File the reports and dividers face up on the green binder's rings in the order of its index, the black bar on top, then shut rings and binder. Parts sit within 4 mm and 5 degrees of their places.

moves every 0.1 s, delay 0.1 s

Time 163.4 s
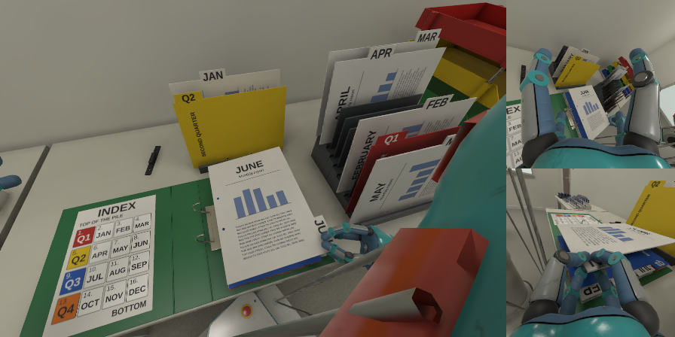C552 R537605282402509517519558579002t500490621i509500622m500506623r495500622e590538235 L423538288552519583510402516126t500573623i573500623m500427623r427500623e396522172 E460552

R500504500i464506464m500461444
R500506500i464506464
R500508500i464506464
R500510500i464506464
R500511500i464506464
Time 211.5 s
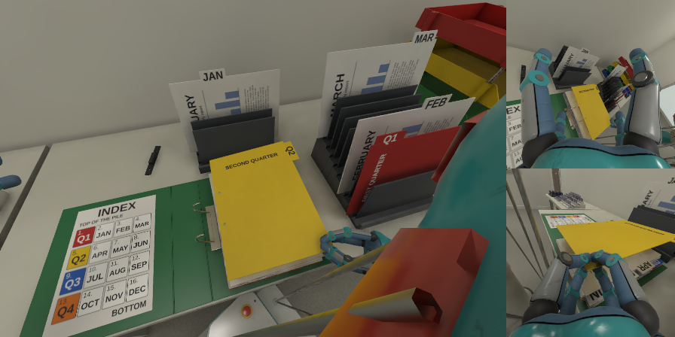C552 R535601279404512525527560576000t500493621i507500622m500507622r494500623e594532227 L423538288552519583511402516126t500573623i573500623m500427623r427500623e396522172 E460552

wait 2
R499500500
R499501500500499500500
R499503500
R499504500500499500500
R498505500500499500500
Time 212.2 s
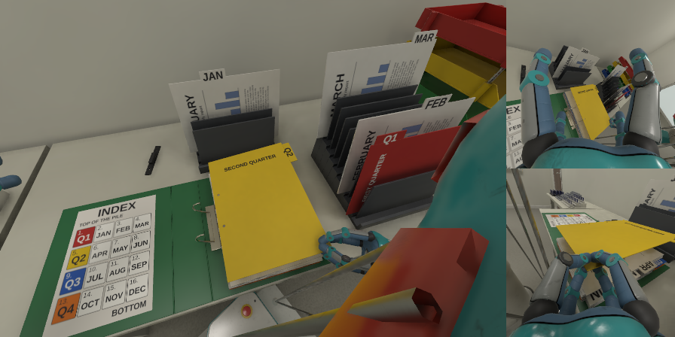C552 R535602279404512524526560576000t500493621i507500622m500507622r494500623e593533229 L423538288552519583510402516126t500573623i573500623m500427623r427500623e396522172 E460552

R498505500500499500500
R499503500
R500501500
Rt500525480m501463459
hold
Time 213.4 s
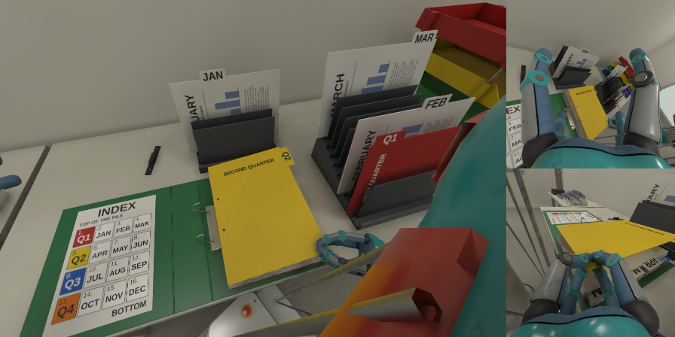C552 R535605279403513523526560576000t500493621i507500622m500507622r494500623e593535231 L423538288552519583510402516126t500573623i573500623m500427623r427500623e396522172 E460552

R500504500
R500505500
R500507500
R500508500
R500508500
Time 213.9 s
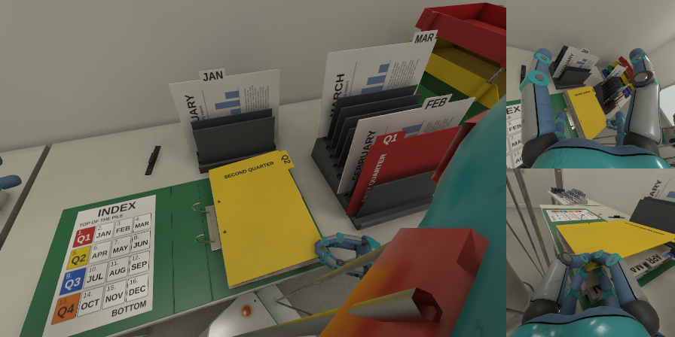C552 R535609279403513523526560576000t500493621i507500622m500507622r494500623e591537235 L423538288552519583510402516126t500573623i573500623m500427623r427500623e396522172 E460552

R500507499
hold
R500500500
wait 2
R500499500t500519486i467500470m501469471r533500471
Rt500507496i487500492m500487492r513500492
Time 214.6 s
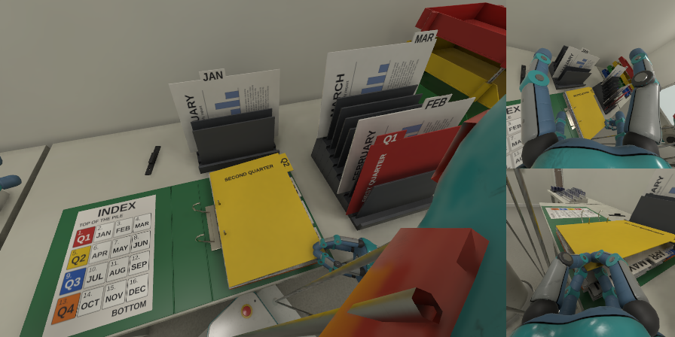C552 R535612279403513523526560576000t500493621i507500622m500507622r494500623e589538236 L423538288552519583510402516126t500573623i573500623m500427623r427500623e396522172 E460552

Rt500499500i501500500m500501500r499500500
Rt500498500i502500500m500502500r498500500
R500499500500500500500t500497500i503500500m500503500r497500500
R500499500r498500499
Ri502500499
Rt500499499m500501499
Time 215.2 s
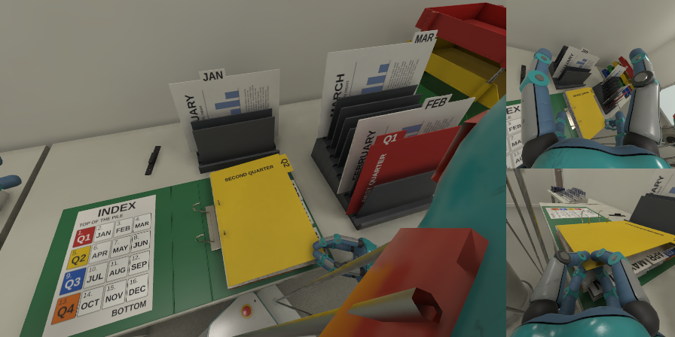C552 R535612279403513523526560576008t500489622i510500623m500510622r490500623e589538237 L423538288552519583510402516126t500573623i573500623m500427623r427500623e396522172 E460552

Ri501500500
hold
hold
hold
hold
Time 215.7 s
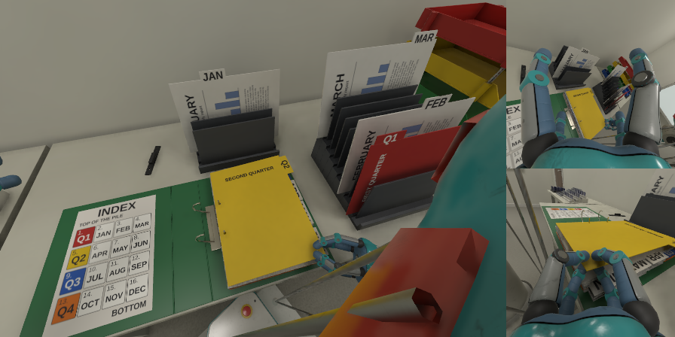C552 R535612279403513523526560576010t500488621i511500622m500512622r490500622e589538237 L423538288552519583510402516126t500573623i573500623m500427623r427500623e396522172 E460552

hold
hold
hold
Rm500499500
R502499499
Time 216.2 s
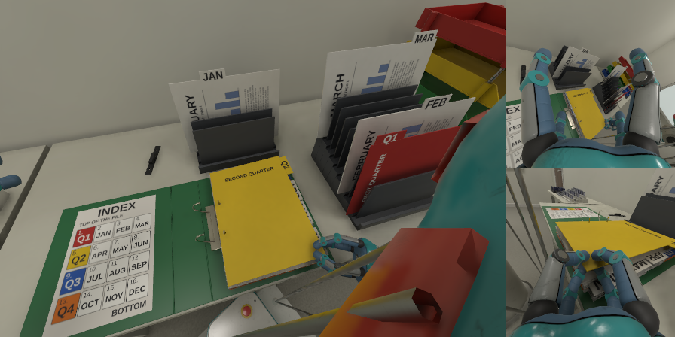C552 R535612279403513523526560576010t500488621i511500623m500512622r490500622e589538237 L423538288552519583510402516126t500573623i573500623m500427623r427500623e396522172 E460552

R505499498
R511498495m500499500
R516498492
R521495491500498500500i501500500m500500501r499500500
R524489491501496500500t500501500m500501500
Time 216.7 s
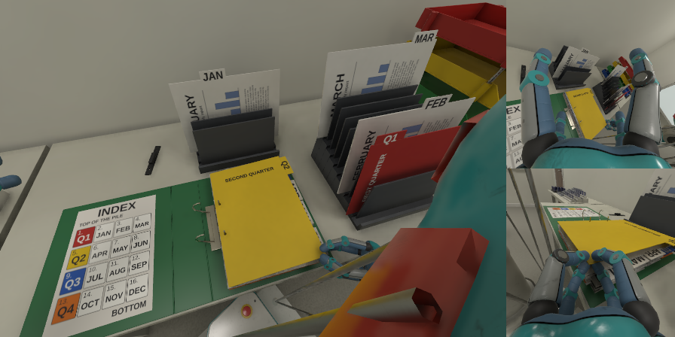C552 R540611277403513522525560576010t500488621i511500623m500511622r490500623e592537236 L423538288552519583510402516126t500573623i573500623m500427623r427500623e396522172 E460552

R525479493503494499500t500498501i504500500m500503500r494500500
R524469497505491499500t500497501m500504500
R522461501506488499500t500495502i504500501m500504501r495500501
R521455505507485498500m500503501r497500501e536474497
R522452509509485498500e537472502
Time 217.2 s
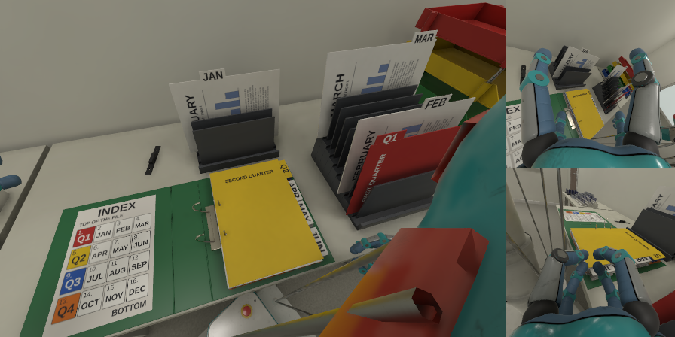C552 R551599275401513510516555582015t500486622i515500623m500515622r485500623e604529231 L423538288552519583510402516126t500573623i573500623m500427623r427500623e396522172 E460552

R522452511509485498500i501500500
R522453514510486497500m500501500
R523454518510486497500
R523456521510486497500
R523457524511487496500
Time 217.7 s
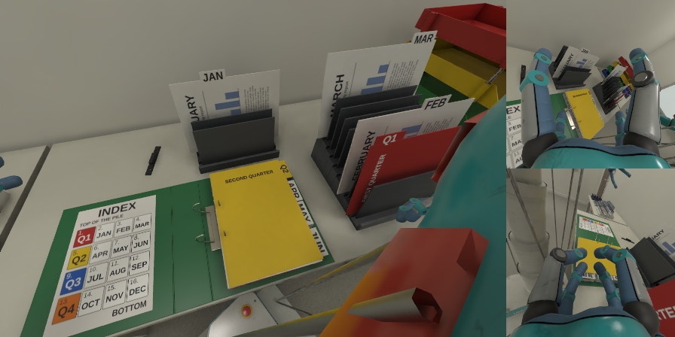C552 R565572282404521483492538592019t500484623i516500623m500516623r484500623e625512237 L423538288552519583510402516126t500573623i573500623m500427623r427500623e396522172 E460552

R523460527512488495500
R522462530512488495500
R522464533512488495500
R521466535512489494500
R520468537512489493500
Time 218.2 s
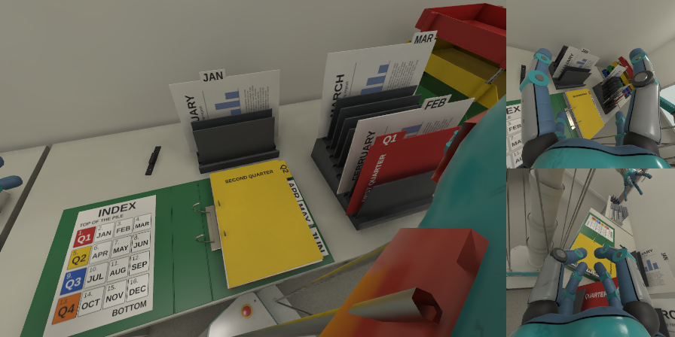C552 R577552297412536468473518594019t500484623i516500623m500517623r484500623e636500251 L423538288552519583510402516126t500573623i573500623m500427623r427500623e396522172 E460552

R520470540512489493500
R519473542513490493500
R518475543513490492500
R518477544513490492500
R517480545512490492500
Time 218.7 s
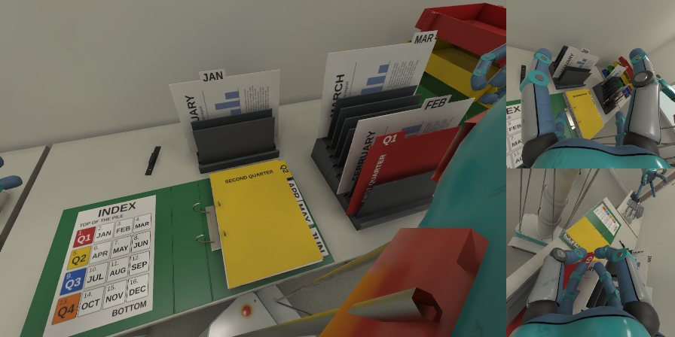C552 R588538320426556462455502590019t500484623i516500623m500517623r484500623e640492271 L423538288552519583510402516126t500573623i573500623m500427623r427500623e396522172 E460552

R517482546512491491500e497483543
R516484547512491491500e495481541
R515487547513490491500e491484541
R515488548513490491500e488484541
R514491549512491491500e485484541
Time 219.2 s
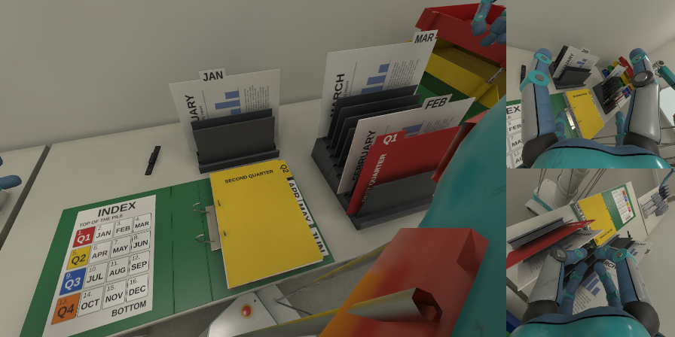C552 R598529345444575466439491579019t500484623i516500623m500517623r484500623e636483293 L423538288552519583511402516126t500573623i573500623m500427623r427500623e396522172 E460552

R514494550512490491500e482485539
R514496549512490492500
R514498549512490492500
R513501547512490493500
R512505544511490494500
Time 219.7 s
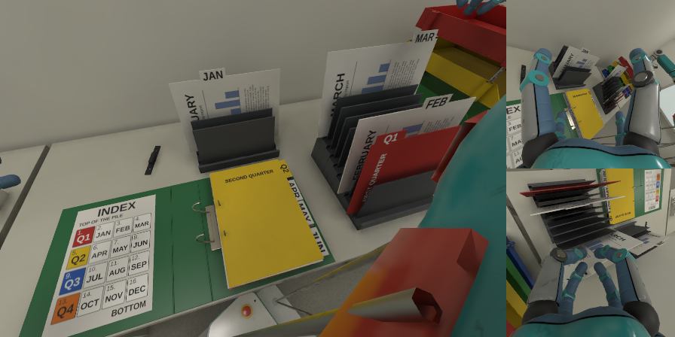C552 R605527370461588474425486565019t500484623i516500623m500517623r484500623e627477311 L423538288552519583510402516126t500573623i573500623m500427623r427500623e396522172 E460552

R511508538510491495500e471502531
R508510531508492496500e472502525
R505510522506494497500
R502509511504497499500
R500506504
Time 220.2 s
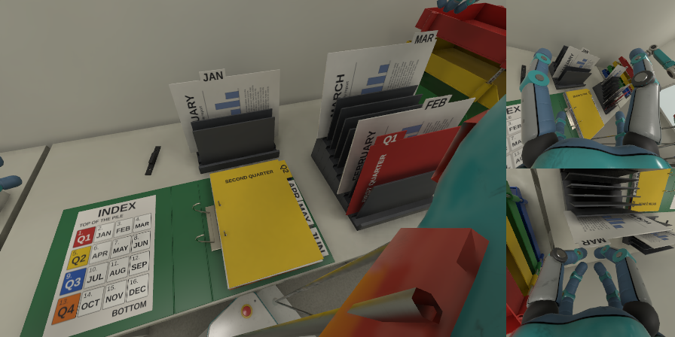C552 R612532389472595484415484550019t500484623i516500623m500517623r484500623e611479327 L423538288552519583511402516126t500573623i573500623m500427623r427500623e396522172 E460552

R500503500
hold
R500499500
hold
hold
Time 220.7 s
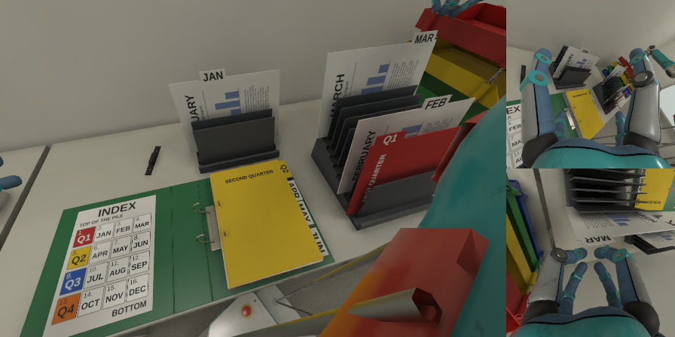C552 R612533390472595485415483549019t500484623i516500623m500517623r484500623e611480327 L423538288552519583510402516126t500573623i573500623m500427623r427500623e396522172 E460552

R499502498
R498507497
R498513495500501499500
R497516494
R497516493
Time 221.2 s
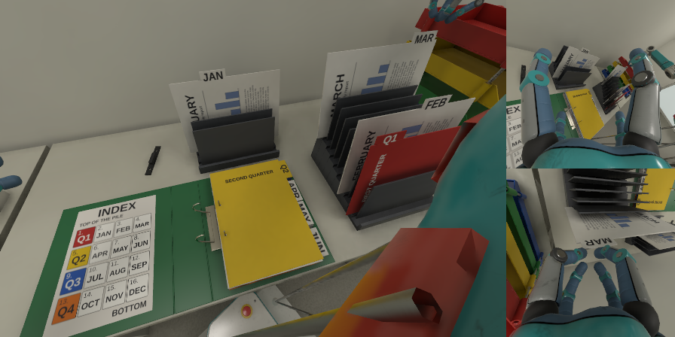C552 R611538389473595485415484550019t500484623i516500623m500517623r484500623e613482325 L423538288552519583510402516126t500573623i573500623m500427623r427500623e396522172 E460552

R497514494
R499511495
R500509496
R500506497
R500503497
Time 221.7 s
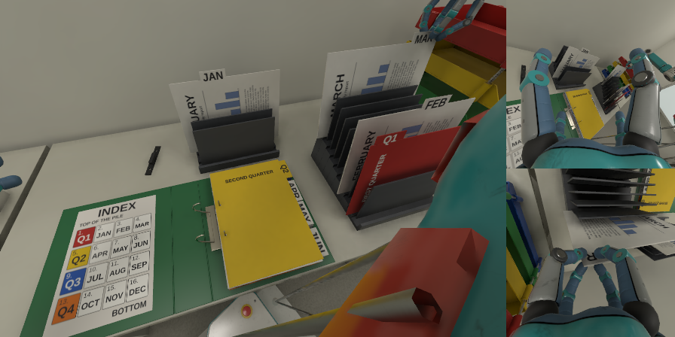C552 R610545386473595485415484550019t500484623i516500623m500517623r484500623e615485323 L423538288552519583510402516126t500573623i573500623m500427623r427500623e396522172 E460552

R500501498
hold
Rt500504500i496500500m500496500r504500500
Rt500505500i495500500m500495500r505500500
Rt500505500r505500500
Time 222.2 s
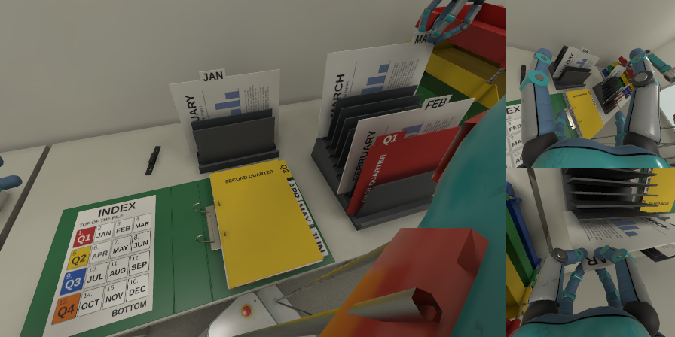C552 R609546386473595485415484550015t500486623i514500623m500514623r486500623e615486322 L423538288552519583510402516126t500573623i573500623m500427623r427500623e396522172 E460552

Rt500505500i495500500m500495500r506500500
Rt500505500i495500500m500495500r506500500
Ri495500500m500497500r506500500
Rt500500499i494500499m500500499r501500499
Rt500503499i498500499m500496498r504500498
Rt500515491i481500487m500478487r521500486
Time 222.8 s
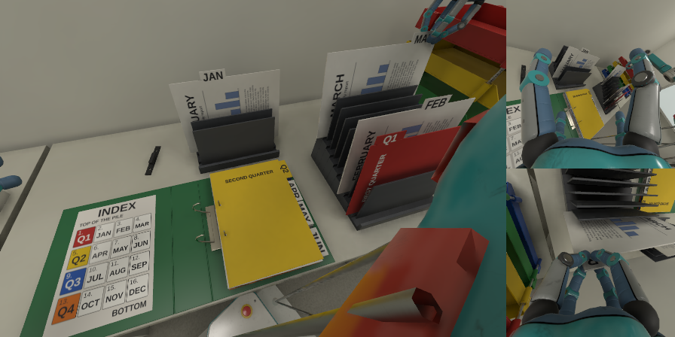C552 R609546386473595485415484550009t500490624i509500624m500512624r490500624e615485322 L423538288552519583510402516126t500573623i573500623m500427623r427500623e396522172 E460552

Rt500526481i468500471m500465471r535500470
Rt500531473i461500458m500459458r541500456
Rm500461459r540500457
Rm500461460
Rt500529475r539500458
hold
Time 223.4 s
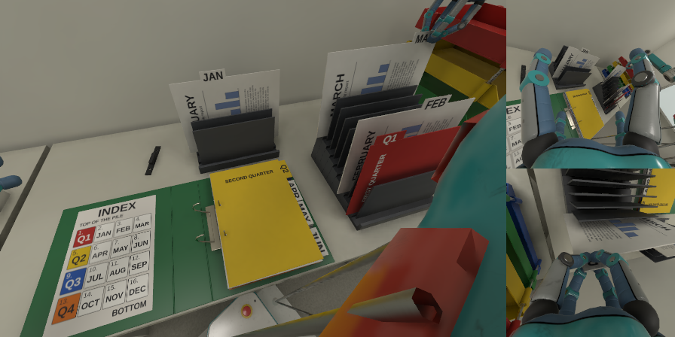C552 R610546385473595484415485550002t500493622i508500623m500508622r493500623e615486323 L423538288552519583510402516126t500573623i573500623m500427623r427500623e396522172 E460552

hold
R501497501502501500500
R501493500
R501487500502501501500
R501481499501501502500
R500478498500502505500
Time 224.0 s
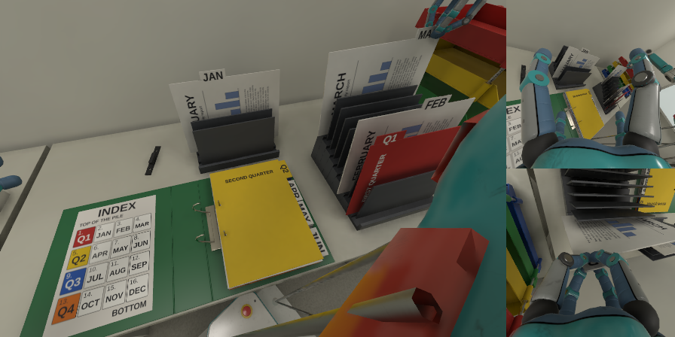C552 R610543385472595485415483550001t500493622i507500623m500508622r493500623e616484322 L423538288552519583510402516126t500573623i573500623m500427623r427500623e396522172 E460552

R497476496500502508500
R490479494500502508500
R482483492499502507500e510491490
R474488491499501505500e509494491
R467492490e509497489
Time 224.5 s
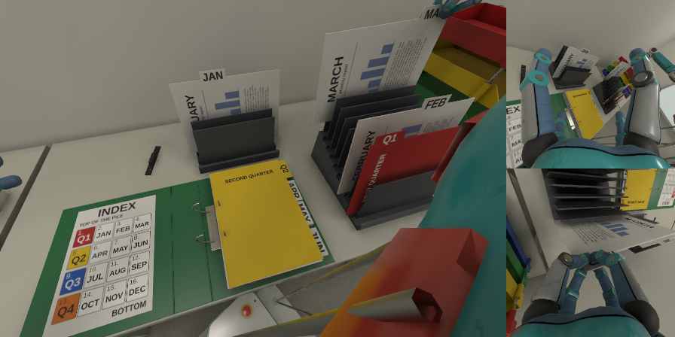C552 R602532382461591485419474553001t500494622i507500623m500508622r493500623e621479317 L423538288552519583511402516126t500573623i573500623m500427623r427500623e396522172 E460552

R462496489e508498490
R459497487500501501500t500528476i461500457m500462461
R455497486
R452498486
R450499486
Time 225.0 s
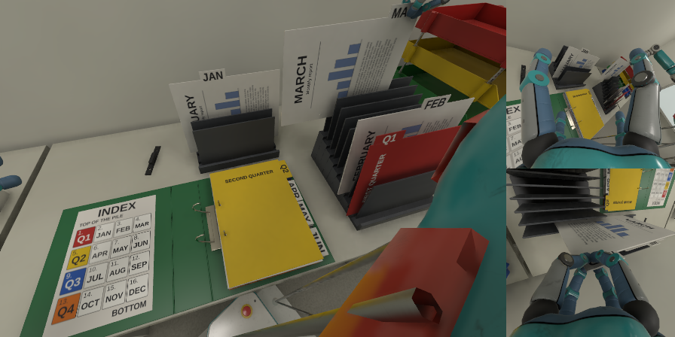C552 R578532375461591485419474553001t500494622i507500623m500508622r493500623e624478315 L423538288552519583510402516126t500573623i573500623m500427623r427500623e396522172 E460552

R448499485
R448499485
R448499485
R450499485
R451500483499500501500
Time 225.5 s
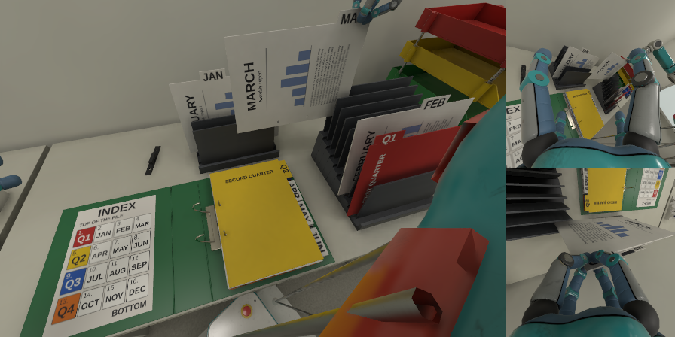C552 R552532368460591485420473553001t500494622i507500623m500508622r493500623e620481318 L423538288552519583510402516126t500573623i573500623m500427623r427500623e396522172 E460552

R458500482498502502500
R466499480497505504500
R479499476494509506500
R489500472492511508500
R496501469491512509500
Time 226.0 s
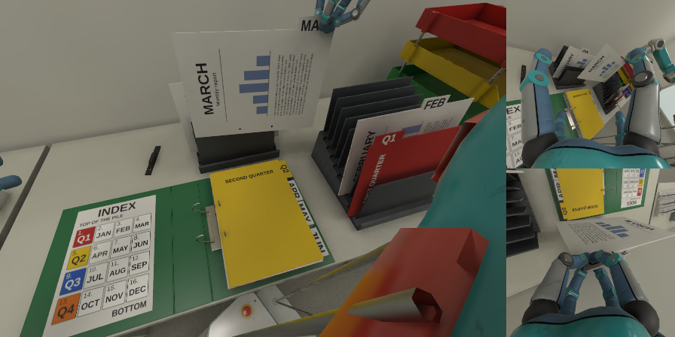C552 R533533355452586483428472564001t500494622i507500623m500508622r493500623e617487320 L423538288552519583510402516126t500573623i573500623m500427623r427500623e396522172 E460552

R500501468490512509500i461500456m500462462e520503477
R502501467489512510500
R502502466489512510500
R501503465489512509500
R501503463488512509500
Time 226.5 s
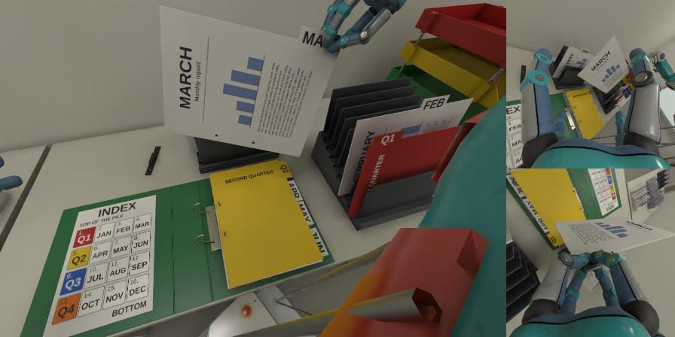C552 R533535337434573481450477583001t500494622i507500623m500508622r493500623e627491305 L423538288552519583510402516126t500573623i573500623m500427623r427500623e396522172 E460552

R501504463488512509500
R501506462488511509500
R501508462488511509500
R501510462487511509500
R500512463488511509500
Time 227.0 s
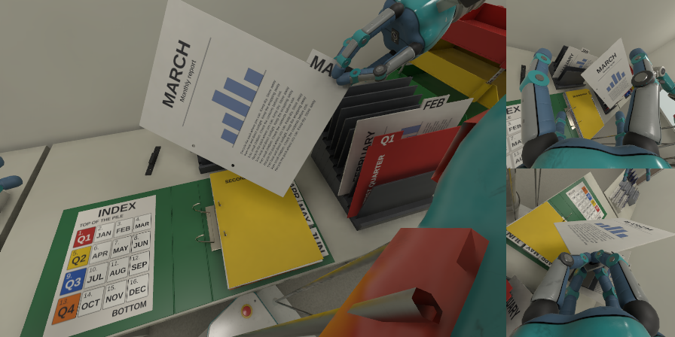C552 R532539316420557482472492596001t500493622i507500623m500508622r493500623e634498285 L423538288552519583510402516126t500573623i573500623m500427623r427500623e396522172 E460552

R500514463488512509500
R500517463488512509500
R499520465488512509500t500528477i461500455
R499523468489512509500
R500527470489512508500
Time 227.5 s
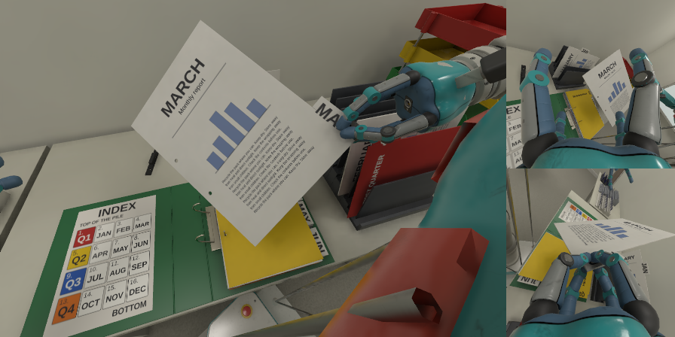C552 R532549298409540491495511599001t500493622i507500623m500508622r493500623e634506257 L423538288552519583510402516126t500573623i573500623m500427623r427500623e396522172 E460552

R501531473489512508500
R502534477489512509500
R503538480489512509500
R504542484488512509500
R506545488488511509500
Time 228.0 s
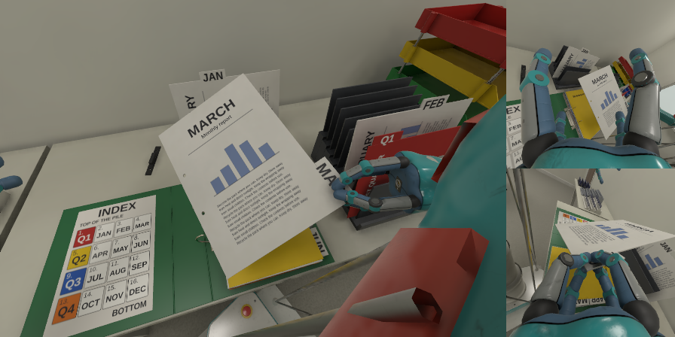C552 R533569286403525505514533593001t500493622i507500622m500508622r493500623e621516234 L423538288552519583511402516126t500573623i573500623m500427623r427500623e396522172 E460552

R508547492488510509500
R510547495488509509500
R510545497488507508500
R508539499490505506500
R507533500493504504500
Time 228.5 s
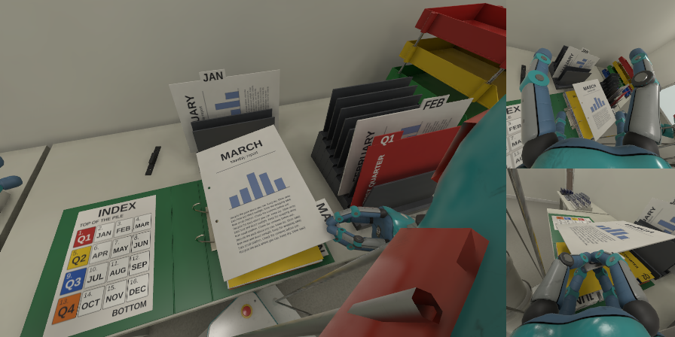C552 R537594284402514516521555581001t500493622i507500622m500508622r493500623e606529234 L423538288552519583511402516126t500573623i573500623m500427623r427500623e396522172 E460552

R504524500496502503500
R502514500
R501506500
R500502500
R500500500
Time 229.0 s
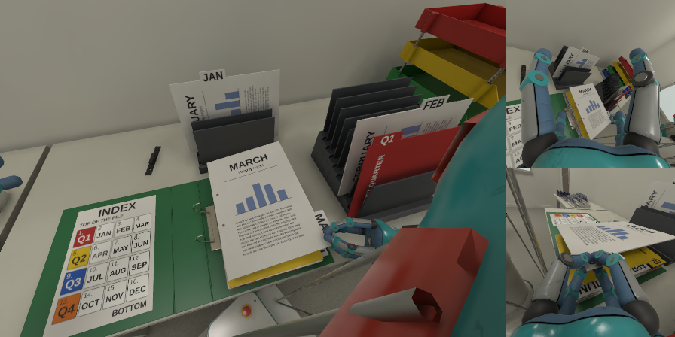C552 R538602284402512517521559578001t500493622i507500622m500508622r493500623e602533238 L423538288552519583511402516126t500573623i573500623m500427623r427500623e396522172 E460552

Ri461499454m501463463r538499459
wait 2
R500499499
R500500498500501501500
R500501497
R500502497499500502500
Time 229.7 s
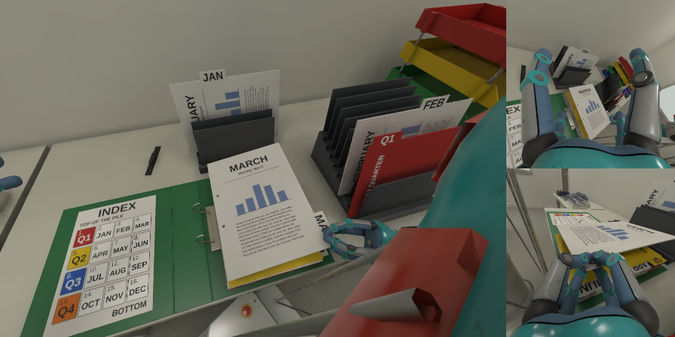C552 R539603283402512518522559578001t500493622i507500622m500508622r493500623e601534237 L423538288552519583510402516126t500573623i573500623m500427623r427500623e396522172 E460552

R500502497
R500501498
R500500498
R500500499
hold
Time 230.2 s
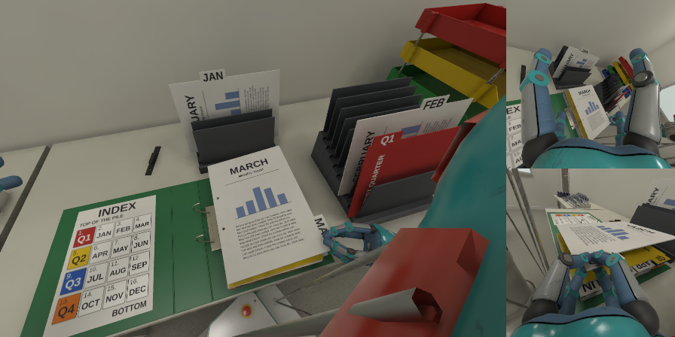C552 R539604282402511517521560577001t500493622i507500622m500508622r493500623e600534238 L423538288552519583510402516126t500573623i573500623m500427623r427500623e396522172 E460552

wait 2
R500499500500500501500i461499453m501463463r538499459
R500500499
R500501499500500502500
R500501500
R500502500
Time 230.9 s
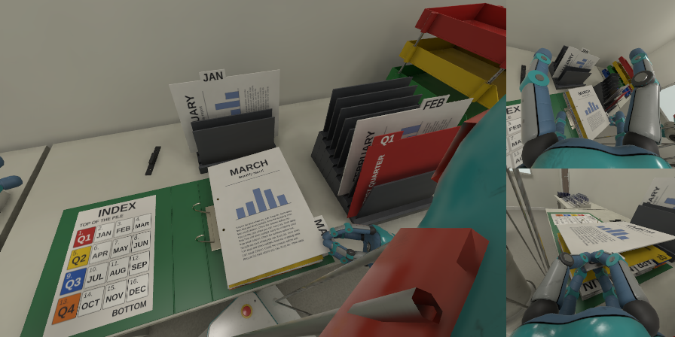C552 R539605282402510517520561577001t500493622i507500622m500508622r493500623e599535239 L423538288552519583510402516126t500573623i573500623m500427623r427500623e396522172 E460552

R500504500
R500506499i461499452m501463463r538499459
R500507499i461499452m501463463r538499459
R500509500i461499452m501463463r538499459
R500508500i461499452m501463463r538499459
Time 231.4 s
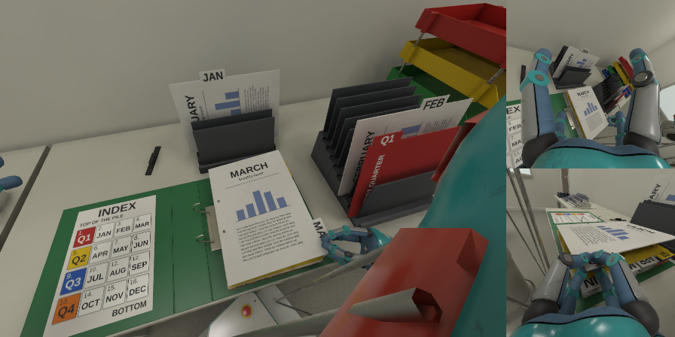C552 R539609282402510517520561577001t500493622i507500622m500508622r493500623e597538242 L423538288552519583510402516126t500573623i573500623m500427623r427500623e396522172 E460552

R500505500i461499452m501463463r538499459
Ri461499452m501463463r538499459
Ri461499452m501463463r538499459
Ri461499452m501463463r538499459
R500498500500500500500t500522484i466499467m501469475r532499472
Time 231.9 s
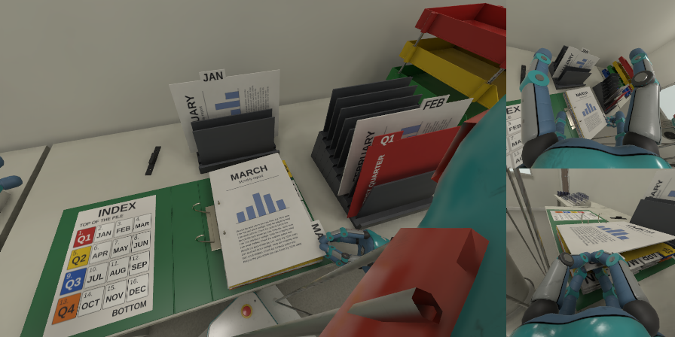C552 R539611282402510517520561577001t500493622i507500622m500508622r493500623e595539244 L423538288552519583511402516126t500573623i573500623m500427623r427500623e396522172 E460552

Rt500508495i486499491m500488493r513499492
Rt500499500i501500500m500501500r499500500
Rt500498500i502500500m500502500r498500500
R500499500t500497500i503500500m500503500r497500500
Rt500497499i503500499m500503499r497500499
hold
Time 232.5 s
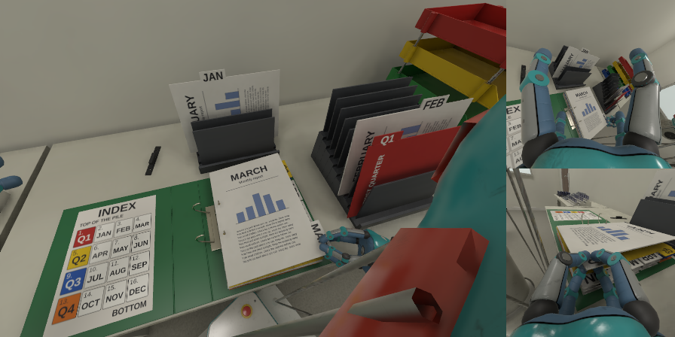C552 R539611282402510517520561577008t500489623i510500623m500511623r490500623e596538244 L423538288552519583510402516126t500573623i573500623m500427623r427500623e396522172 E460552

Ri502500500
Rm500501500r499500500
Rm500501500r499500500
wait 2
R504499498r501500500
R508499496
R514499494m500499500
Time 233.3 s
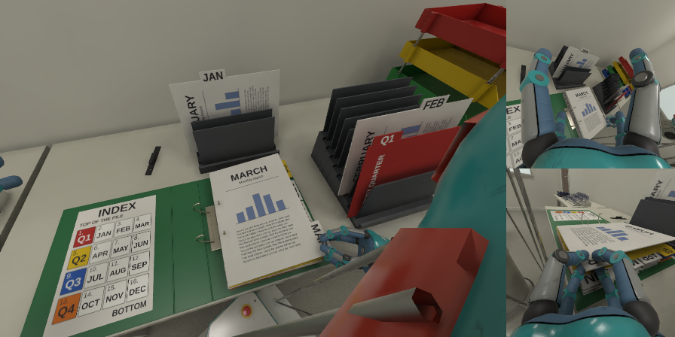C552 R540611282402510517520561577013t500488622i512500623m500514622r488500623e596538243 L423538288552519583510402516126t500573623i573500623m500427623r427500623e396522172 E460552

R519498492501499500500t500499500i502500500m500501500r498500500e510496501
R525492492502498499500t500498500
R528486495503496499500t500496501i504500500m500502500r496500500
R531478499506492498500
R532471503508489498500
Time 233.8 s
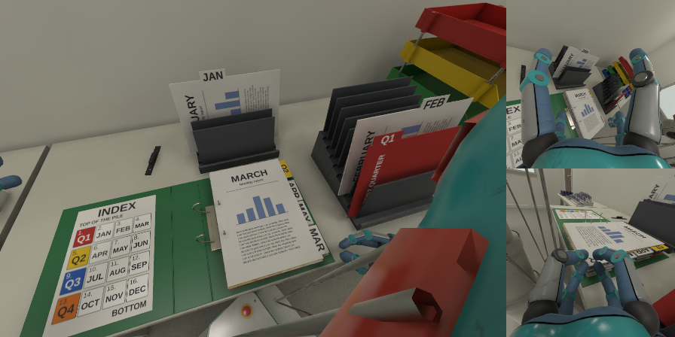C552 R550608279402511514518559579015t500486622i514500623m500515622r486500623e602535242 L423538288552519583510402516126t500573623i573500623m500427623r427500623e396522172 E460552

R534465506510488498500r498500501
R535462508511486498500
R537461509511485497500
R538461509512486497500e533469511
R538461510512486497500
